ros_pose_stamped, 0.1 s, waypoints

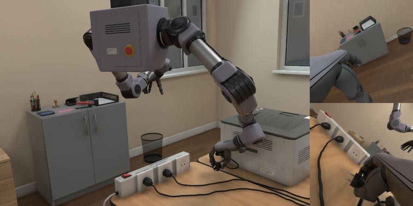R 137 -339 51, 4 27 -96, 5 96 27, 25, tips 14 24 124, 22 67 125, 5 62 125, -11 40 62, -27 38 56. L 571 227 279, 7 -1 -100, -15 -99 0, 96, tips 15 12 123, 26 -105 124, 5 -106 125, -16 -106 122, -40 -102 103. Base. Camera -1029 -711 610, 84 50 -21, 50 -87 -5
right_pose: {position: {x: 0.1371, y: -0.3389, z: 0.0514}, orientation: {x: 0.029, y: 0.990, z: 0.135, w: 0.017}}
right_gripper: {position: 0.0255}
right_thumb: {thumb_x: 0.0140, thumb_y: 0.0242, thumb_z: 0.1240}
right_index: {index_x: 0.0223, index_y: 0.0675, index_z: 0.1253}
right_middle: {middle_x: 0.0050, middle_y: 0.0620, middle_z: 0.1249}
right_ring: {ring_x: -0.0114, ring_y: 0.0400, ring_z: 0.0618}
right_little: {little_x: -0.0271, little_y: 0.0377, little_z: 0.0563}
left_pose: {position: {x: 0.5712, y: 0.2266, z: 0.2787}, orientation: {x: 0.996, y: -0.075, z: 0.037, w: 0.003}}
left_gripper: {position: 0.0960}
left_thumb: {thumb_x: 0.0150, thumb_y: 0.0120, thumb_z: 0.1231}
left_index: {index_x: 0.0259, index_y: -0.1054, index_z: 0.1244}
left_middle: {middle_x: 0.0050, middle_y: -0.1062, middle_z: 0.1253}
left_ring: {ring_x: -0.0161, ring_y: -0.1064, ring_z: 0.1217}
left_little: {little_x: -0.0397, little_y: -0.1020, little_z: 0.1032}
base: {forward: 0.0000, left: 0.0000, turn_left: 0.000}

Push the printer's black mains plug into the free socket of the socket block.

right_pose: {position: {x: 0.1371, y: -0.3383, z: 0.0544}, orientation: {x: 0.030, y: 0.990, z: 0.137, w: 0.018}}
right_gripper: {position: 0.0113}
right_thumb: {thumb_x: 0.0177, thumb_y: 0.0525, thumb_z: 0.1142}
right_index: {index_x: 0.0213, index_y: 0.0510, index_z: 0.1203}
right_middle: {middle_x: 0.0050, middle_y: 0.0483, middle_z: 0.1191}
right_ring: {ring_x: -0.0114, ring_y: 0.0405, ring_z: 0.0578}
right_little: {little_x: -0.0271, little_y: 0.0382, little_z: 0.0534}
left_pose: {position: {x: 0.5709, y: 0.2272, z: 0.2788}, orientation: {x: 0.996, y: -0.075, z: 0.037, w: 0.003}}
base: {forward: 0.0000, left: -0.0001, turn_left: 0.001}
